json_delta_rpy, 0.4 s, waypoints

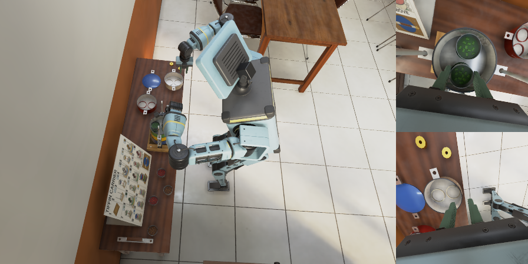R 391 -403 130, 0 0 -100, -100 -9 0, 28. L 472 42 147, 26 0 -97, 0 -100 0, 50. Base. Camera 383 841 1586, -7 -47 -88, -99 -4 10

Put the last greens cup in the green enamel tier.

{"right": {"position": {"x": 0.3, "y": 0.3, "z": 0.2}, "rotation": {"roll": -0.1, "pitch": 0.0, "yaw": 0.1}}, "left": {"position": {"x": -0.5, "y": 0.2, "z": -6.9}, "grip": 0.42}, "base": {"forward": 0.0, "left": 0.1, "turn_left": 0.0}}
